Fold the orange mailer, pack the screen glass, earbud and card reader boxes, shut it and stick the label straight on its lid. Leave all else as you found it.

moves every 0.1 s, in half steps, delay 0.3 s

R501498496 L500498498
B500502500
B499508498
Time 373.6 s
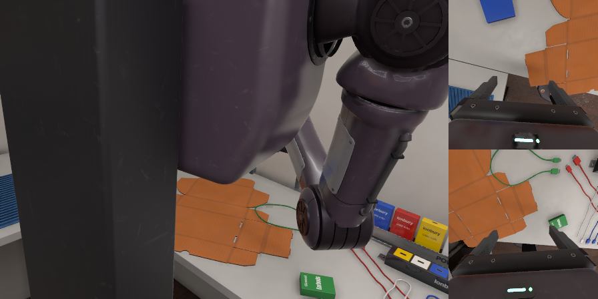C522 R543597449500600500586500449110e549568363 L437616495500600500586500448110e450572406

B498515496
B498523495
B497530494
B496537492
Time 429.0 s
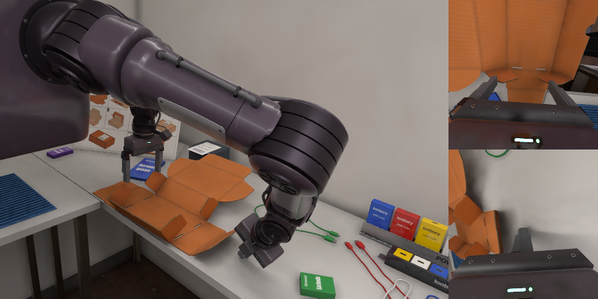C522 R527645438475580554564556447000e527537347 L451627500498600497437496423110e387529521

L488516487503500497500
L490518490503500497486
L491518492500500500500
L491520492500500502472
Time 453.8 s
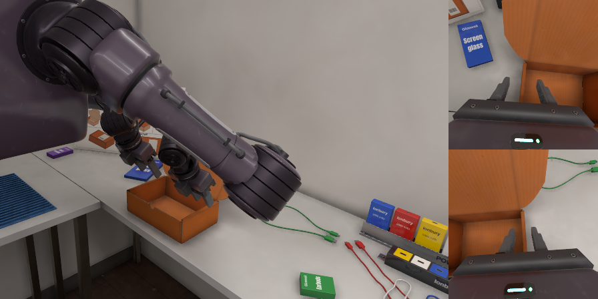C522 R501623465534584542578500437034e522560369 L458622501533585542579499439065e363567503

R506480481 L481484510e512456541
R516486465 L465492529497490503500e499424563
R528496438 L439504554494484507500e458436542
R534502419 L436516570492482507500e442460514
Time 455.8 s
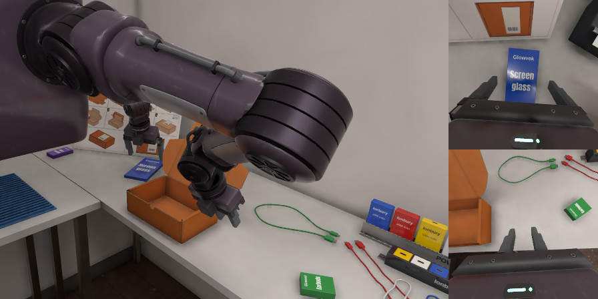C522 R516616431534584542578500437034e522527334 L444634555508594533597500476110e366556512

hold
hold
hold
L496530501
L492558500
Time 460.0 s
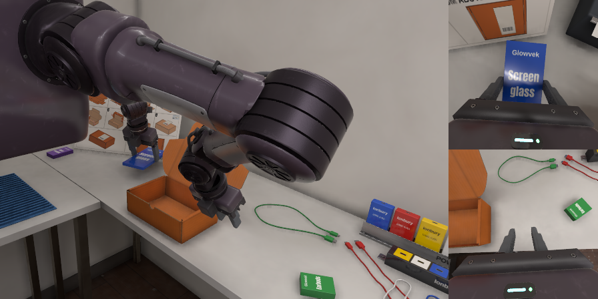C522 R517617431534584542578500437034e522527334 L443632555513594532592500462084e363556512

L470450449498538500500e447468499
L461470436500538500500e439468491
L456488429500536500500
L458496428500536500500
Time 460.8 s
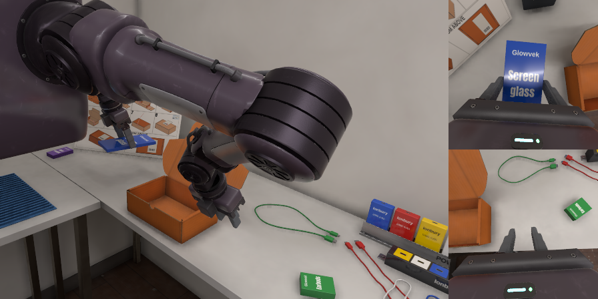C522 R516617431534584542578500437034e522527334 L431614534528594520557501418084e340542510

L517506422500538500500
L534506428500538500500
L548506437500536500500
L559508443500536500500
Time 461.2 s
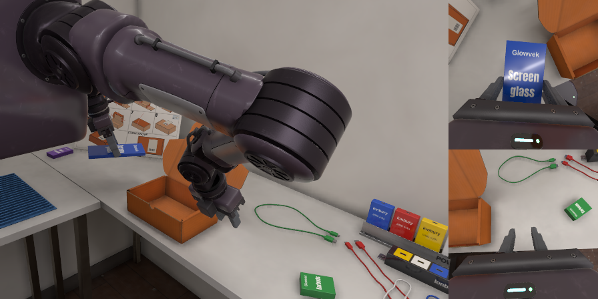C522 R516617431534584542578500437034e522527334 L428615516532594511531500405084e331538507

L566508451500536500500
L569508455500536500500e578538519
L571506456500538500500
L568506457500538500500
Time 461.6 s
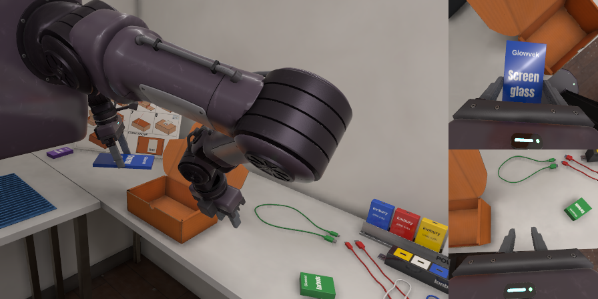C522 R517617431534584542578500437034e522527334 L439617502534594501502500400084e340546509

L568508457500536500500
L570508458500536500500e588510509
L568506457500536500500e590494511
L568506457500536500500e589496503
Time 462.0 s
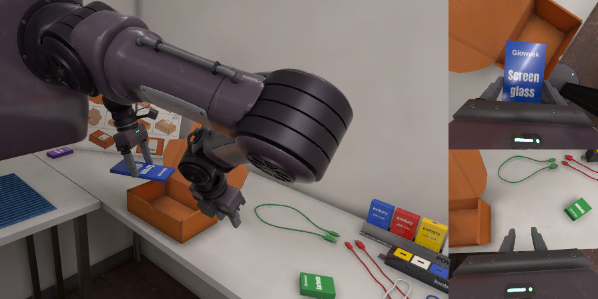C522 R517617431534584542578500437034e522527334 L455619493533594491474500404084e358553512

L568508457498538500500e591496497
L564506461500534500500e584484498
L538502477500520498500e553484499
hold
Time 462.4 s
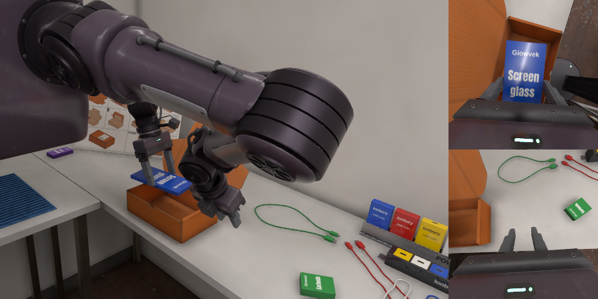C522 R517617431534584542578500437034e522527334 L471621483528594482447500415084e377554513

hold
hold
hold
hold
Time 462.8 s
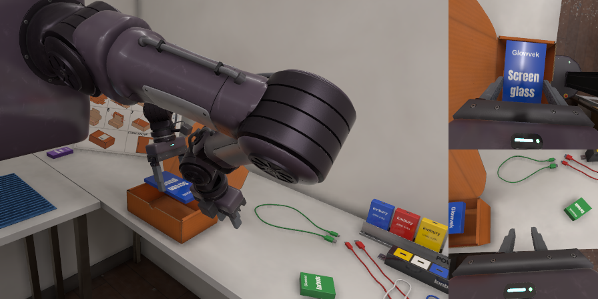C522 R517617431534584542578500437034e522527334 L479622479526594478436500423084e389552513

L500536498
L500576500
L498590502
L497582503
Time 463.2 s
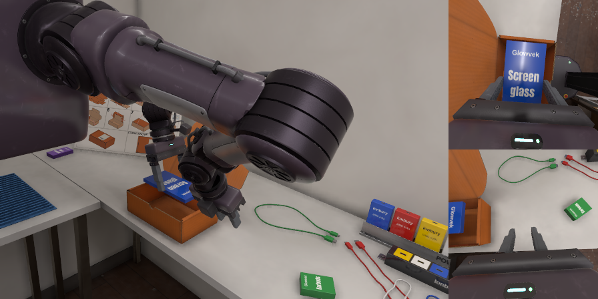C522 R517617431534584542578500437034e522527334 L479625479527594478437500422084e389553512

L496560501
L496534499502500500500
L498518500
L498510500500500500512
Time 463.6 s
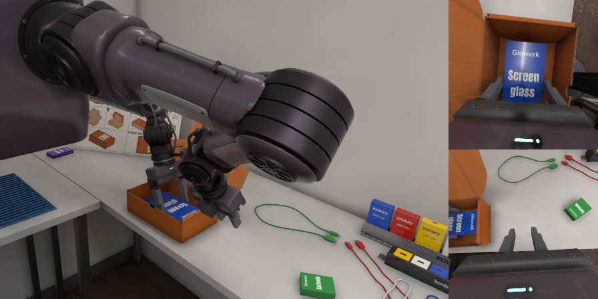C522 R517617431534584542578500437034e522527334 L479641480526594478437499423084e389559509

hold
hold
hold
hold
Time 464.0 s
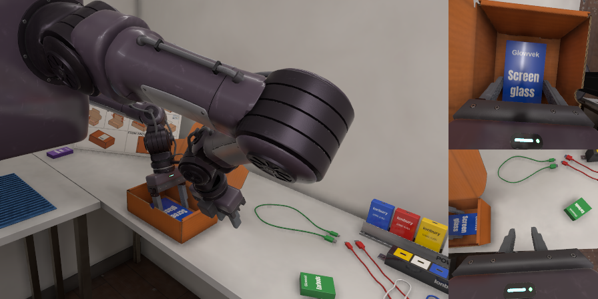C522 R517617431534584542578500437034e522527334 L479645480526594478437500423086e390560507

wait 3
L496498499
hold
L496500501
hold
hold
R537512488500488500540 L498452500
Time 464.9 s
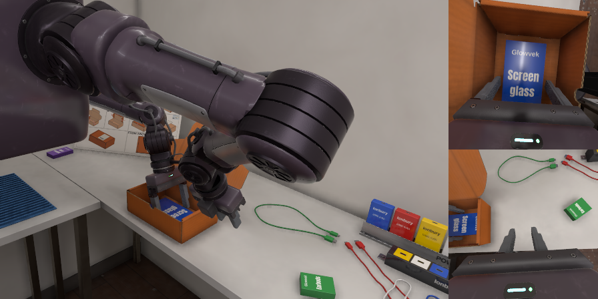C522 R517617431534584542578500437034e522527334 L479645480526594478437500423096e389560507

R577526474498476500540 L498406500500500500497
R593528467498472500540 L496390501500496498500e495460525
R593526469500472502540 L487396505498488498500
R590526470498472502540 L464420527498480500500
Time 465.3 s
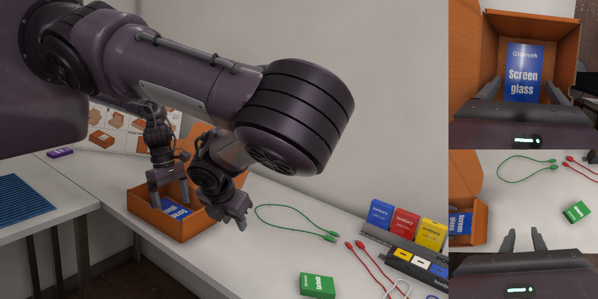C522 R523619430532584543581500442034e521524333 L479638480526594478437500422096e389559508

R590528472498472502538 L437448548498474500500
R590526472498474500500 L419478560498470498497
R588526472498474500500 L413498563497468495500
R588526470498472502500 L412504565497468495497
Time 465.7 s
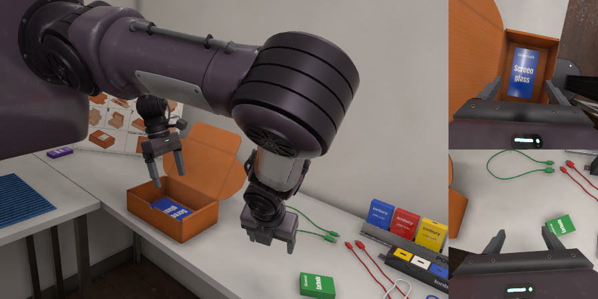C522 R544626422520585548592500461085e520518330 L474618484530594481446500416093e383552514

R584524473498474502500 L414504565498470498500
R551516482498486500500 L415506563500470498497
R516504493 L413508563499470496500
R498496500 L410508567499470496497
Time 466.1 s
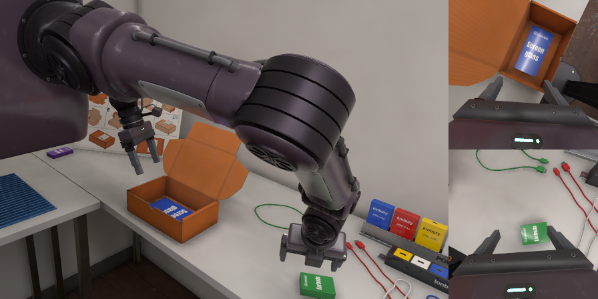C522 R566633415508586550599500484101e522526334 L453618500536593489471500404087e354547514

L410510567501468496500
L414512565501468496497
L415512563500470498500
L414512567500470498497
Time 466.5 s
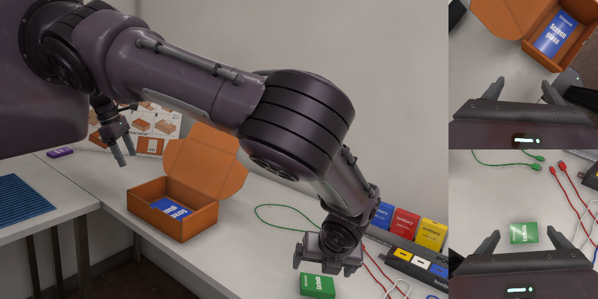C522 R569633414507586550599500485101e522527335 L436619513540592497492500400081e338540510

L414512565501468496500
L412514565501468496500
L412514565501470496500
L412514565501468496500
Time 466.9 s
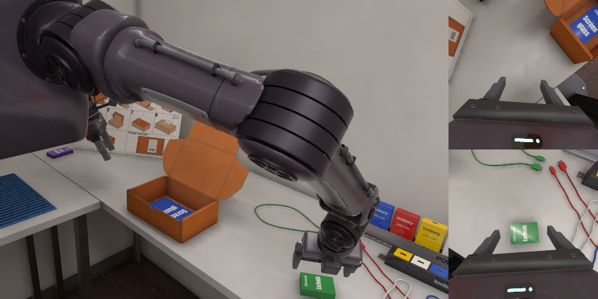C522 R569633415508587549599500485101e522527335 L415623530542591508519500402075e322527502

L412514565503468497500
L412514565503468497497
L412514565503468497500
L412514565502468498500
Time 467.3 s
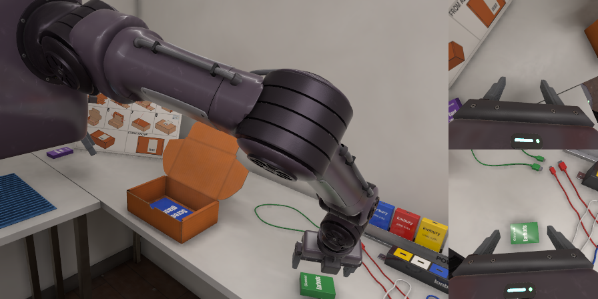C522 R569633415508587549599500485101e522527335 L398626544541589518540500408075e318520499

L412512565502468498500
L412514565503468497500
L412514565503468497500
L414514565502468498500
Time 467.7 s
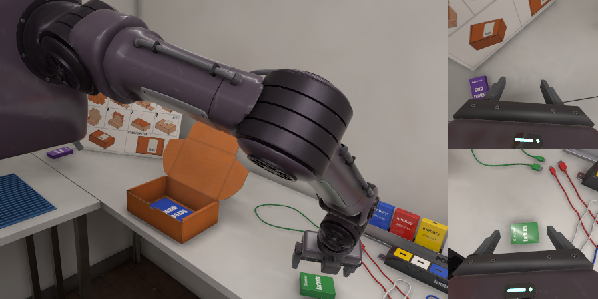C522 R569633415508587549599500485101e523527335 L379629559537588529561500421072e316516497

L418514560502470498500
L449506536502482498500
L484500509
hold
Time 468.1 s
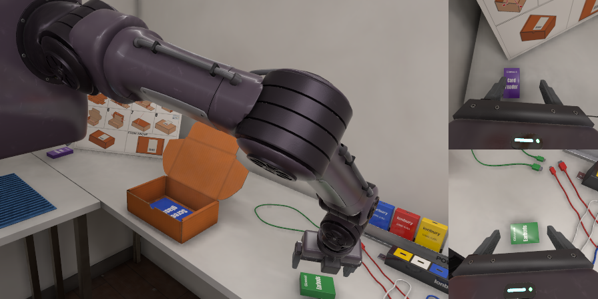C522 R568633415508587549599500485101e522527335 L360632574531587538578500438072e317518497

hold
hold
hold
R500498498 L502500498
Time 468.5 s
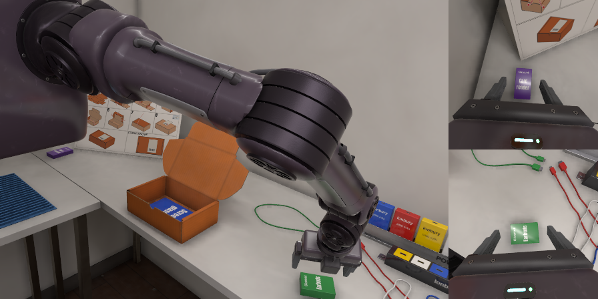C522 R568633415508587549599500485101e522527335 L356633577529587541582500442072e317519498

R501498496
hold
hold
hold
R498532498 L499528496
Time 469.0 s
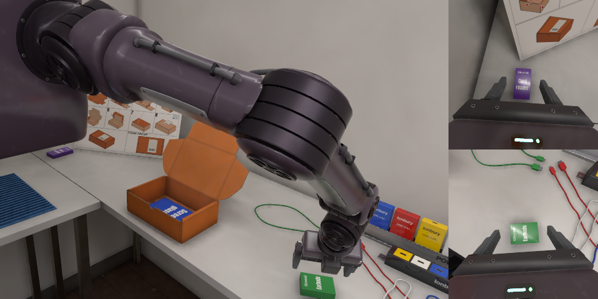C522 R569633414508587549599500485101e522527335 L356633577529587541582500442072e317519498

R498560498 L497558495
R498556500 L499556496
R498536498500500500497 L498534498502500500497
R499520496 L498518498
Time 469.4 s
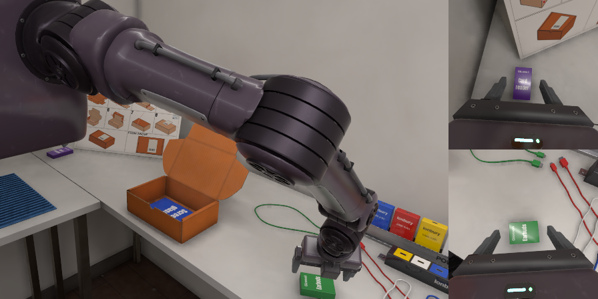C522 R569640414508587550599500485101e523531337 L356640577529587540581500442072e319524499

R499510496 L498510498
hold
R500500500500500500497 L498500498500498500497
hold
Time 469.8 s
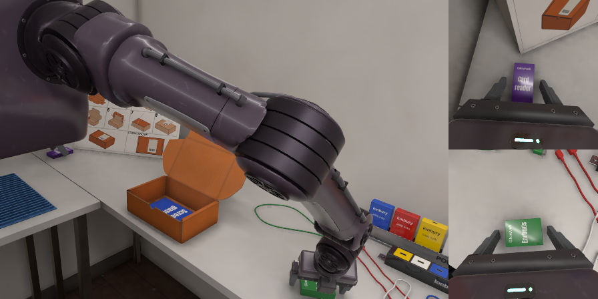C522 R569645414507587550599500485098e523534339 L356645577529586541581500442072e320528500

R500498500500500500497 L500498500500500500497
hold
R498500498500500500497 L498498498500500500497
hold
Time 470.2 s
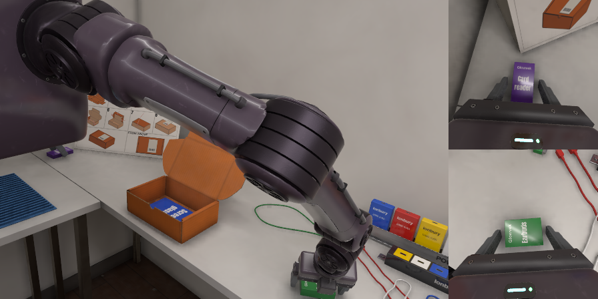C522 R569646414507587549599500485092e523535339 L356646577529587541582500443063e320528500

R498500498500500500497 L498498498500500500497
hold
R498498498500500500497 L500498500500500500497
hold
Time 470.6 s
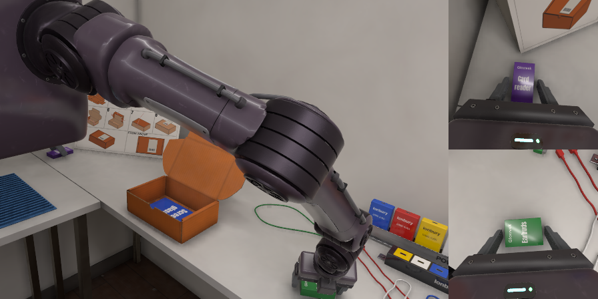C522 R569646414507587549599500485086e523535339 L356645577529587541582500443057e320528500

R500498498500500500497 L500500498500500500497
hold
R500500500500500500497 L498498498500500500497
hold
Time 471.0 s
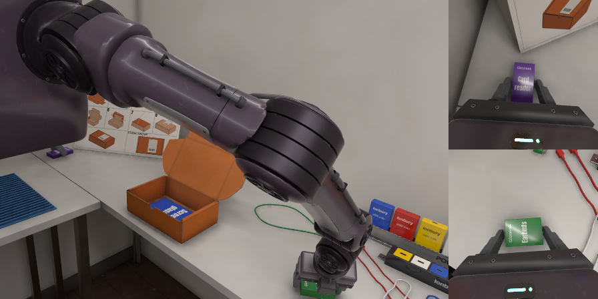C522 R569646414507587549599500485080e523535339 L356646577529587541582500443051e320528500

R498498498500500498497 L498498498500500500497
R498498498
R498498498500502500497 L500498498500500500497
hold
